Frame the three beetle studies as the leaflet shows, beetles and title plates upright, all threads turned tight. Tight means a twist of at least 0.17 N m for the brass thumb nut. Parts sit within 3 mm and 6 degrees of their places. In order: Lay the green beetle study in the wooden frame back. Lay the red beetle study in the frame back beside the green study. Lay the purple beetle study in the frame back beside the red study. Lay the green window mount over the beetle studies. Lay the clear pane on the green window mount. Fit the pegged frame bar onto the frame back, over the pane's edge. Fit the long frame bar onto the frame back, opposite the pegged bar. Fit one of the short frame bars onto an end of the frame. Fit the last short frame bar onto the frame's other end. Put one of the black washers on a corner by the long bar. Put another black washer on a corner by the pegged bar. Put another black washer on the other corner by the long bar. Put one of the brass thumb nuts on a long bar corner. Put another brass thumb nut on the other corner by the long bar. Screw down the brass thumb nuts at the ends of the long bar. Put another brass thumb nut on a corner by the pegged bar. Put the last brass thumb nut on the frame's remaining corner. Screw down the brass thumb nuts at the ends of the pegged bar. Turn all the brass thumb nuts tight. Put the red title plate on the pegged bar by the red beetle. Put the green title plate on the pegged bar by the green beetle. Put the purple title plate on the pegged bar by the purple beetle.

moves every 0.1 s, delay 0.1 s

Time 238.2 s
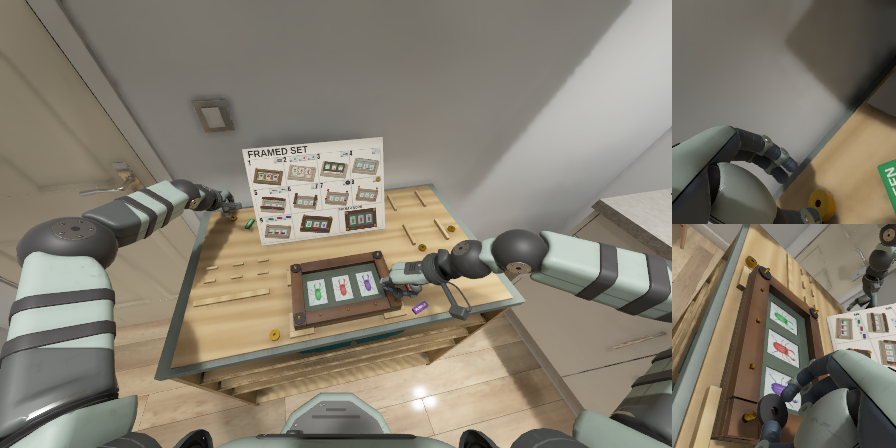C548 R536628310500600501406500533012t514522591i515555592m505538554r492535549e616560267 L406634389497599514519514403034t513484605i520438605m505438605r492466556e407562293 E500547

hold
R500500499
hold
hold
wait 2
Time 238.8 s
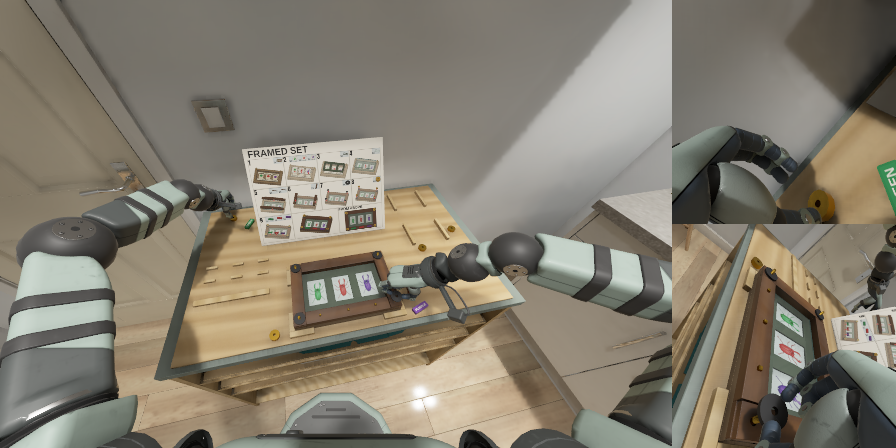C548 R536630309500600500405500532012t514522591i515555592m505538554r492535549e616560267 L406634389497599514519514403034t513484605i520438605m505438605r492466556e407562293 E500547

R499500500
hold
hold
hold
R502503498497500501500 L499503498500507500500
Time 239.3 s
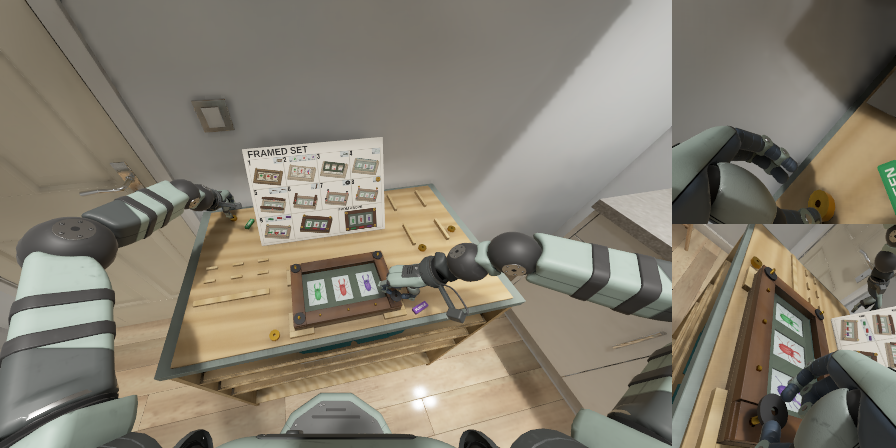C548 R536630309500600500405500532012t514522591i515555592m505538554r492535549e615560268 L406634389497599514519514403034t513484605i520438605m505438605r492466556e407562293 E500547

R504506498494501501500 L498507498500515500500
R503506499495501501500 L497512498500518500500
R501504499 L498514498501516500500
R499503500 L499514498501510500500
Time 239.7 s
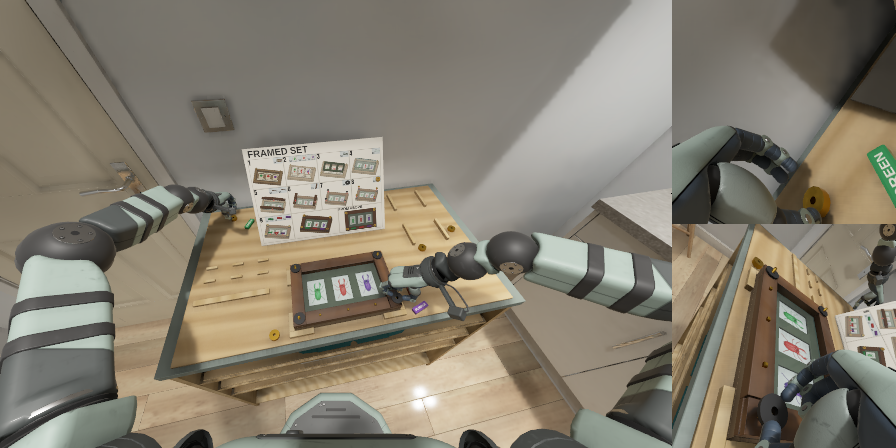C548 R537632309499600494406501533012t514522591i515555592m505538554r492535549e615561268 L406637389499599514502514401034t513484605i520438605m505438605r492466556e405565292 E500547

R499503501 L500513498500504499500
R499503501 L501508499
R500503500
R500504499 Lt500499500
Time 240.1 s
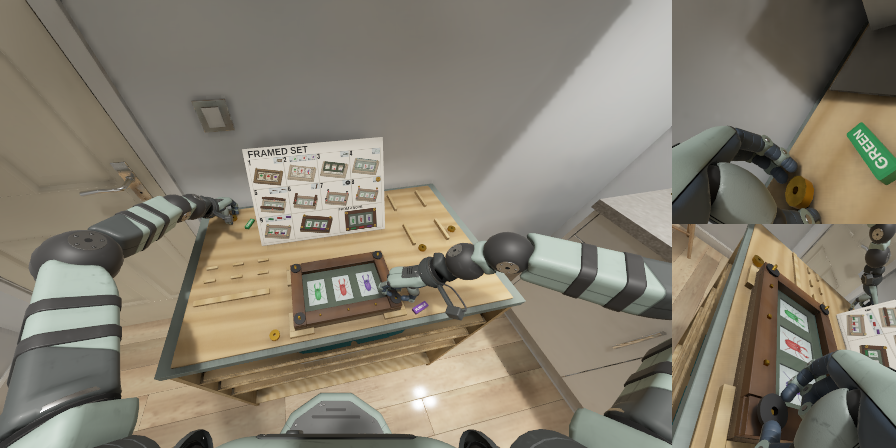C548 R536633309499600494406501533012t514522591i515555592m505538554r492535549e615562269 L406642389501599514493514401034t513484605i520438605m505438605r492466556e405569293 E500547

R501505499
R501505499
R501505498 Lt500498500
hold
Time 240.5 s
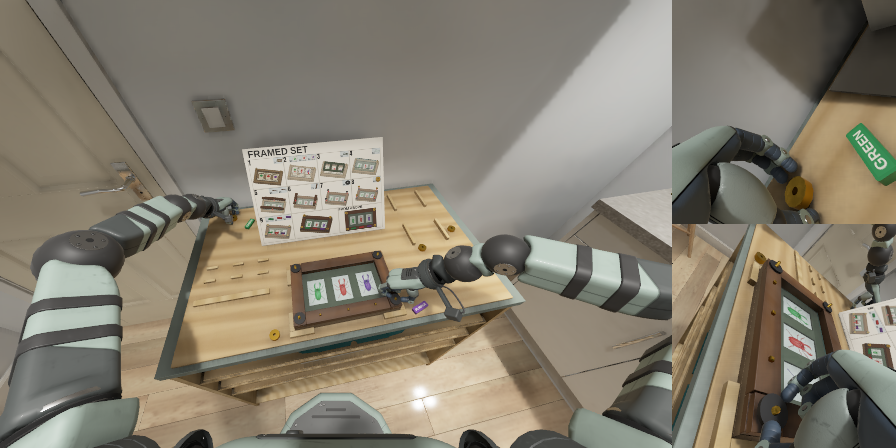C548 R536635310499600494406501533012t514522591i515555592m505538554r492535549e615562270 L406642389502599514493514401034t512484605i520438605m505438605r492466556e405569293 E500547

hold
R500500499t501504498r500501499
hold
Rt501503499i500497499 Lt501497500i500502500m500501500
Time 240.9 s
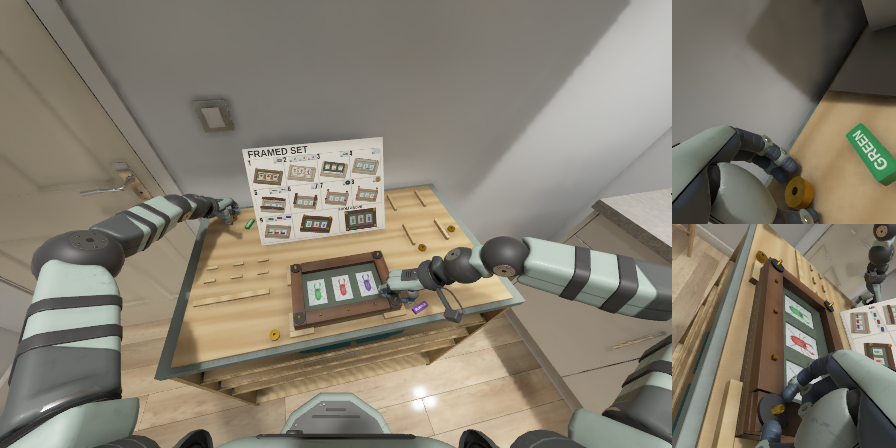C548 R536636309499600494406500533012t514522591i515556592m505538554r492535549e615563270 L406642389502599514493514401034t512484605i520438605m505438605r492466556e405569293 E500547

Rt500501500i500499500r500499500 Lt500494500i500505500m500505500
R500499499t499499500i500500499r500499501 L500500499500500501500
Ri500501500 Li500505500m500505500
R500498500t499498500 Lt500494500i500505500m500505500
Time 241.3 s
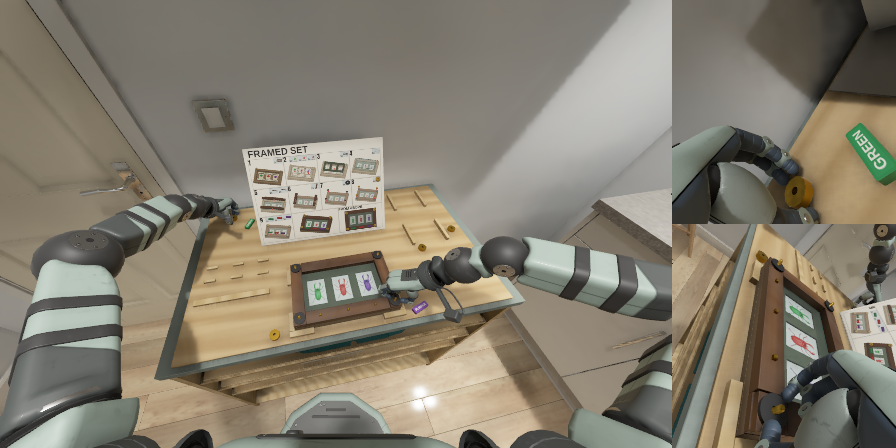C548 R536636309499600494406501533012t514522591i514556592m505538554r492535548e615563270 L406642389501599514493514401028t512482605i520442605m505441605r492466556e405569293 E500547

R500493499t500498500i500503500m500500501r500500501 Lt500494500i500505500m500505500
R501488500500501500500t500495500i500506500m500499504r500499503 L500498498
R504485505500505499500t500493501i499508500m500500505r500499505 L500493498t501494498i500502499m500502499r500500499
R509486513501511499500t500495500i499506500m500500505 L499484499t502485495i499506498m500506497r500500498
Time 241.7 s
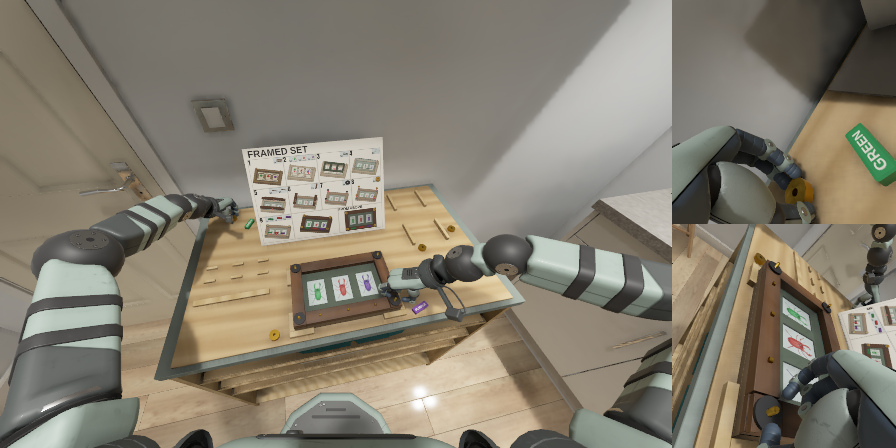C548 R537634309499600494406501534016t513519591i514559592m505537555r492535550e615562269 L406642389501599514493514401020t512478605i520446605m505445606r492466556e405569293 E500547

R519493527501522498500m500500504r500500504 L500471499t502479492i499509497m499509495r500500497
R528501538501532498500m500499503 L503462496500501500500t501485495i499506498m499507497
R533504545502538498500 L510461487500507500500i499507498m500508497r500500498
R535505547502540498500 L518468475499514500500t501486496r500500498
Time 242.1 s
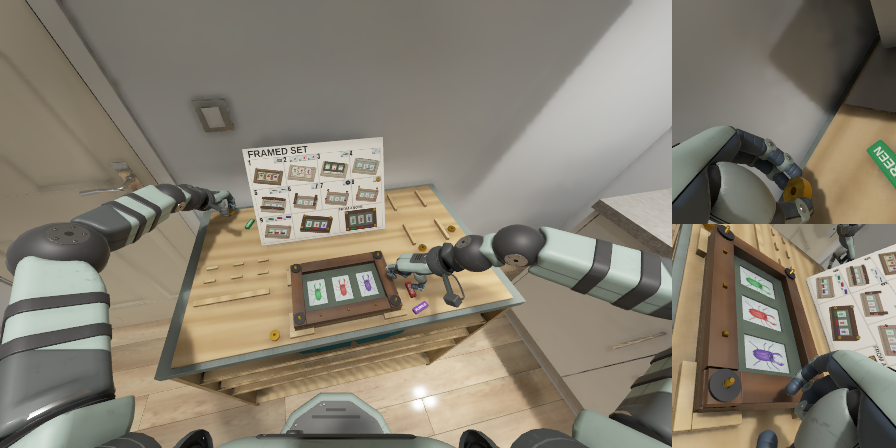C548 R544630320499600495420502560024t513514591i513565592m505537561r492534555e616561267 L406632388501599514493514401017t513475604i520447605m505445605r492466553e404562291 E500547

R534504547502540498500e492501514 L527481461498523501500m500508497r500500498e478482475
R532504546502539498500 L534493451498529501500t501483494i498508497m499509496r500500498e477488474
R531504544502537498500 L537499447499531500500t501480493i498509497m499510496r500500498
R528504540502534498500 L538500446499532500500t502477491i498510496m500511495r500500498
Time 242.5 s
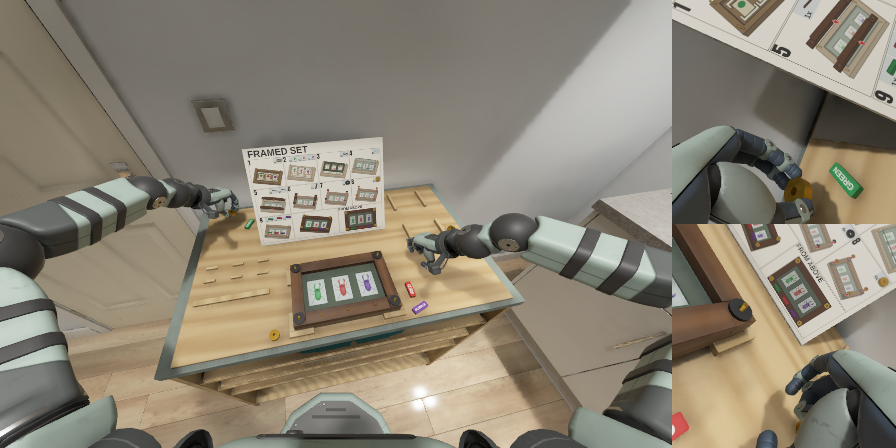C548 R558632340499600498465502594024t514514591i513565592m505536562r492534555e613561271 L417623374504599512464512408017t513476604i520447605m505446605r492466551e395553281 E500547

R522503531502527499500 L539499446499533499500r500500498
R515502521501518499500 L540499447499533499500i499511496m500512495r500499498
R508501510501509499500 L541499448499532499500
L543500452499530499500
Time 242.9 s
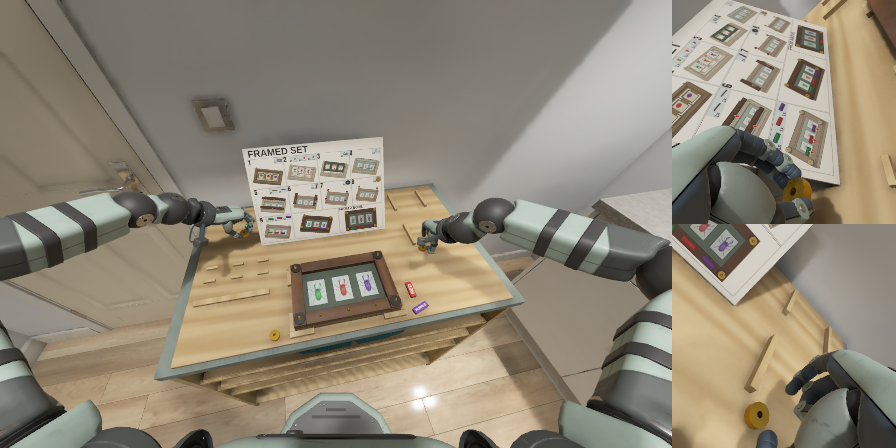C548 R568634354500600500504500600024t514514591i513565592m505536562r492534555e607559279 L433623352509599508426512434016t513475604i519448604m506446605r492466549e389550272 E500547

R501500499500501500500 L548500461500526499500t501478492i498510497r499499499e506497507
L553500470500522499500
L556500480500518499500t501482494i498508498m499510496
L555501487500514499500t501487496i499506498m499508497r500499499
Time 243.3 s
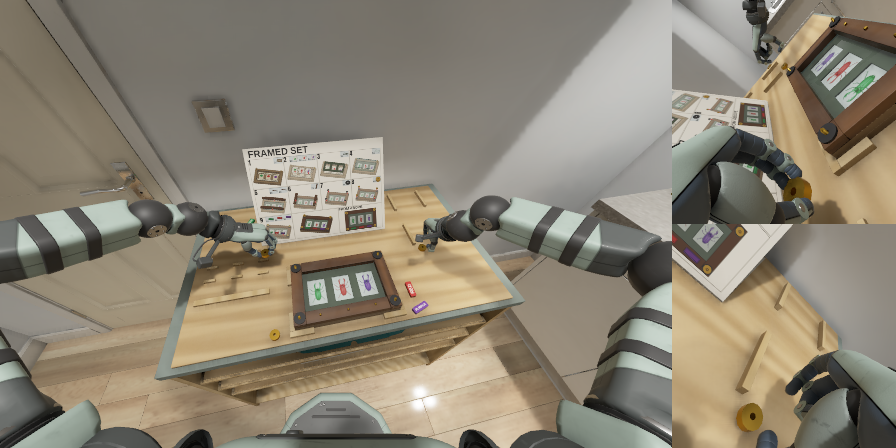C548 R568634355500600500508500600024t514514591i513565592m505536562r492534555e606559280 L453623336512599504407513466016t512475604i520448605m506446605r491464547e391548273 E500547

L539507493500509499500m499508498
R500499498 L520512496500505499500t500488497i500505499m500507498
L506509498
hold
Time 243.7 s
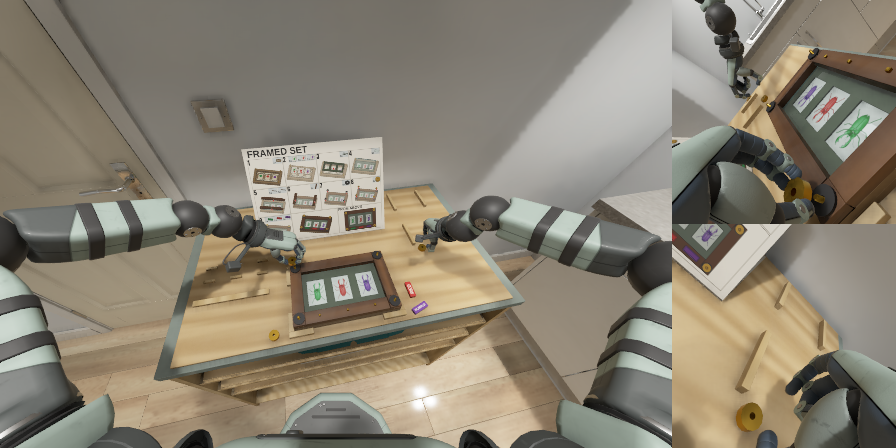C548 R568634355500600500508500600024t514514591i513565592m505536562r492534555e605559280 L470626332513599502403513481017t512476604i520448605m505446605r491463547e398547282 E500547

hold
Lt501489497i499504499
Li499503499m500506498
Rt500498503i500503504m500500504
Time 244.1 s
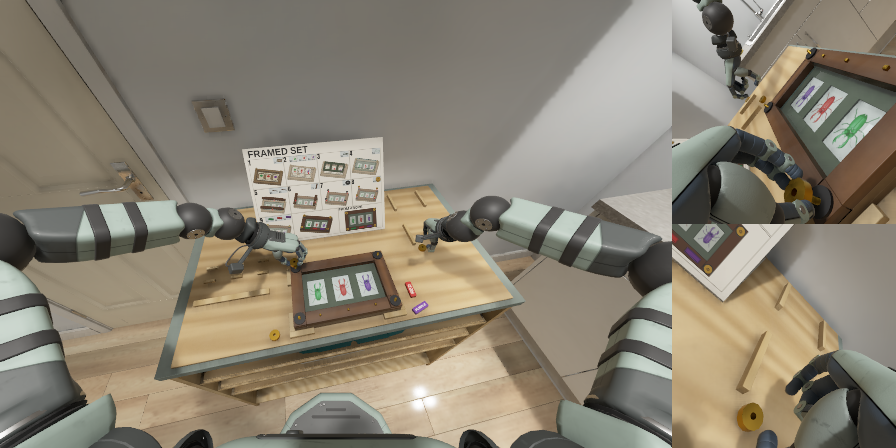C548 R568634355500600500508500600024t514514591i513565592m505536562r492534555e606559280 L470627332514599502403514481017t512476604i520448605m506446605r491463546e399548282 E500547

Rt500492510i501510511m499504520
Rt502483513i502519513m499524538 Lt501490497
Rt502478510i504520508m500544538
Rt500484504i505511503m501546524
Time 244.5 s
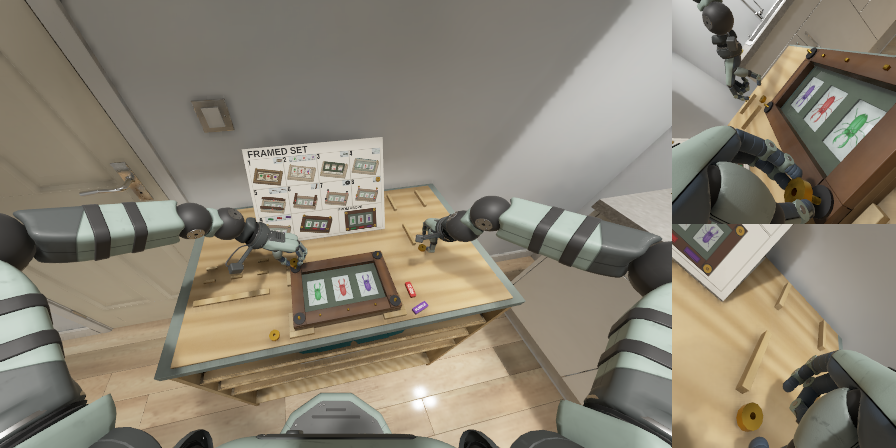C548 R568634355500600500508500600038t514507600i514576602m504539581r492534555e606559280 L470627332514599502403514481018t512476604i520448605m506446605r491463546e399548282 E500547

Rt498491500i502505499
Rt498496499i503502500m501518500
hold
hold
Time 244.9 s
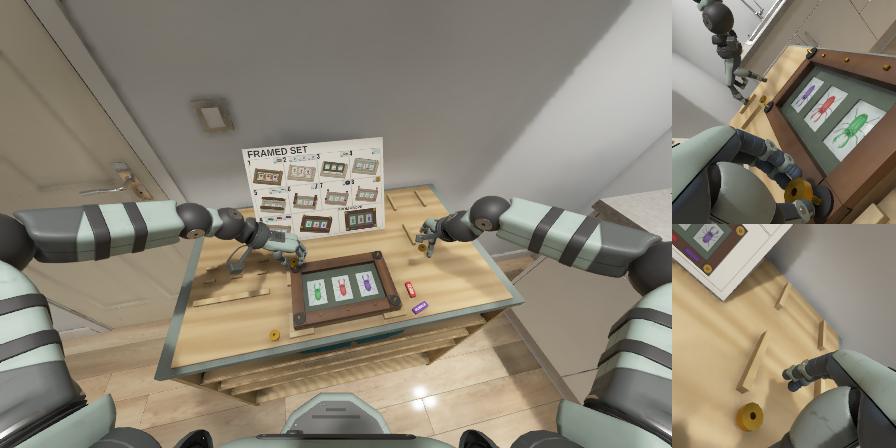C548 R568634355500600500508500600081t513491604i518587605m505585605r492534555e606559280 L470627332514599502403514481018t512476604i520448605m506446605r491463546e399548282 E500547

Lt501488497i499505498m499507497
Lt501487497m499508497
hold
hold
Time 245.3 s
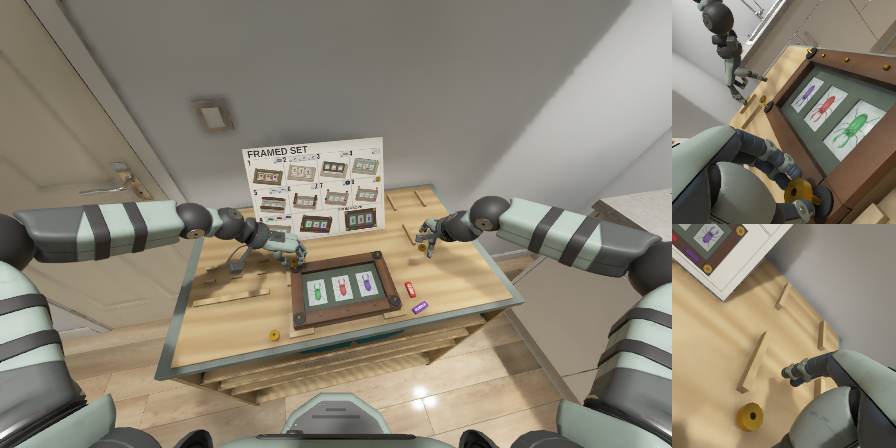C548 R568634355500600500508500600081t513490603i520588605m505590605r492534555e606559280 L470627332514599502403514481017t512476604i520448605m505446605r491463546e399548282 E500547

Lt501486496
Lt501487496m500507497
hold
hold
hold
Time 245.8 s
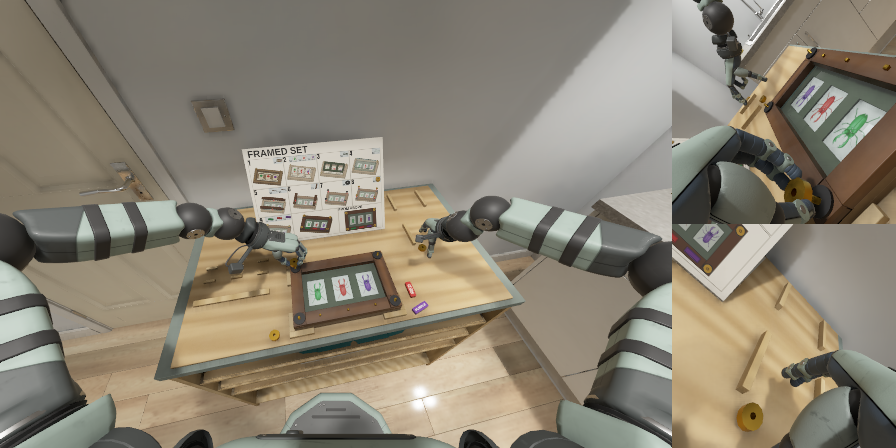C548 R568634355500600500508500600081t513489603i520588605m505590605r492534555e606559280 L470627332514599502403514481017t512476604i520448605m505446605r491463546e399548282 E500547

hold
R500500499t500508501i500496500m500496500 L499501497501500499500
R500501500t500512501i500493500m500492500 L498503496
R500502500t499514501i500490500m500489500 L498504497
R499502500t499512500i500492499m500489500 L500503499
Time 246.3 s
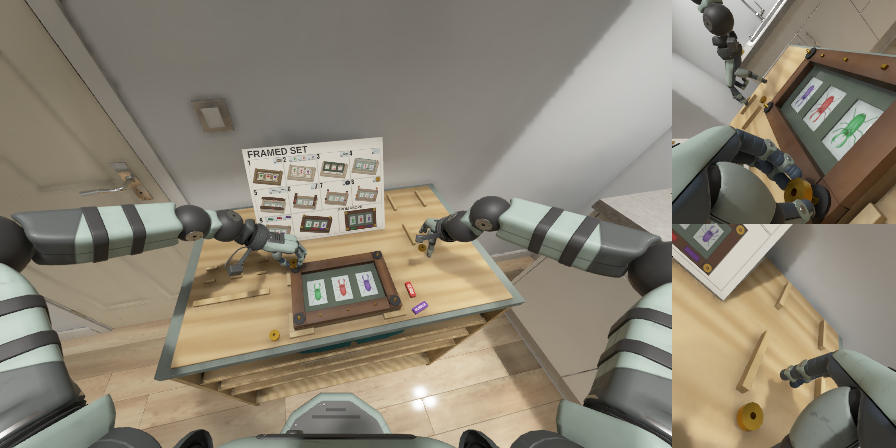C548 R568635355500600500508500600077t513496604i519584606m505587605r492534555e606559280 L470628331514599503403515481017t512476604i520448605m505446605r491463546e398548282 E500547

Rt499512500i500492499m500489500 L501503500
R500502500t500512500i500491500m500489500 L502503501
Rt500507500i500490500m500488500 L502502500
R500502499t500503500i500499500m500499500 L501502499
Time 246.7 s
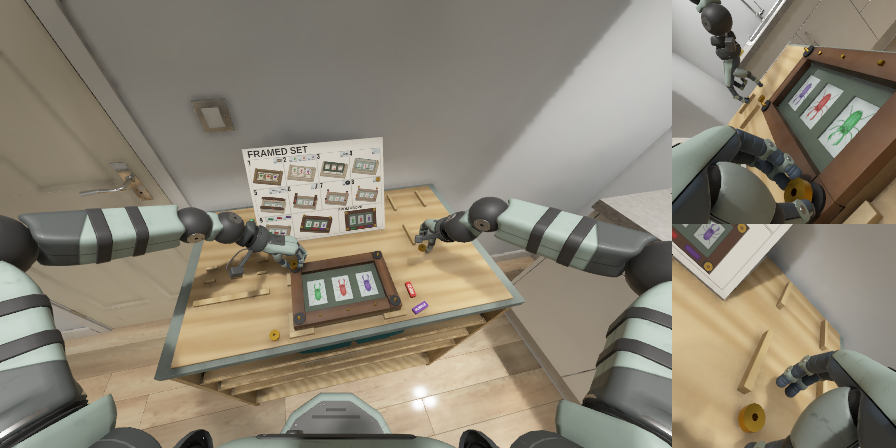C548 R568636356500600500508500600050t512510604i519573605m505573605r492534555e606560280 L470630332514599503403515481017t512476604i520448605m505446605r491463546e399549283 E500547

R500502499t501508499i500497500m500498500r500500499 L500502499
R500502500t500499500m500499500r500499500 L499503499t501485496
R500502500t500501500i500495500m500495500 Li499505499m499508497
R500502500i500495500m500495500r500500501
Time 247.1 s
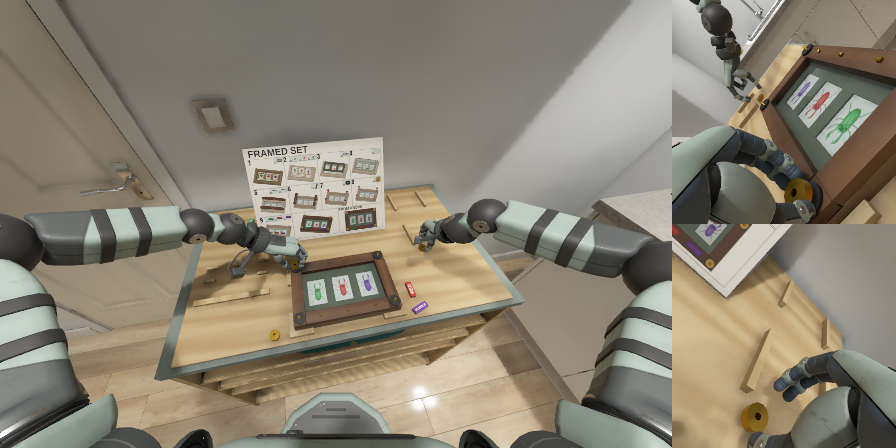C548 R568637356500600500508500600039t513517604i519568605m505568605r492534555e606560281 L470631332514599503403515481017t512477604i520448605m505446605r491463546e399550283 E500547

Rt500506500i500497500m500498500r500501500 L500500499t501484495i499506498
R500502500t501517497i500494499m500494499r500500498 Lt501486496
R499504500t500501500i500499500m500499500r499500500 Lt501487496i499505498m500508497
R499507500t500495500r500500501 Lt501485495i499506498
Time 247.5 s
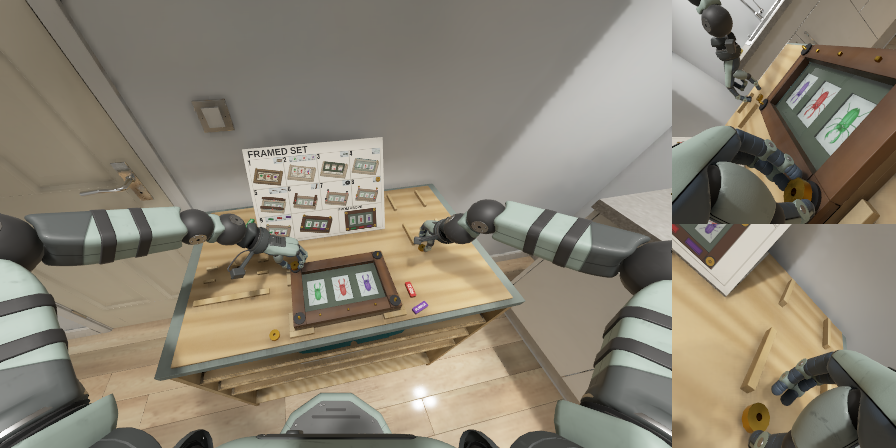C548 R568638356500600500508500600031t513520604i519563605m505564605r492534555e605561281 L470631332514599503403515481017t512476604i520448605m505446605r491463546e399550283 E500547

R500511499r500500501 Lt501486496i499505499
R500513499 Lt501483495i499507498m500509496
R500508499 Lt502480493i499509497m500511495
R500502499501500500500 Lt502479493
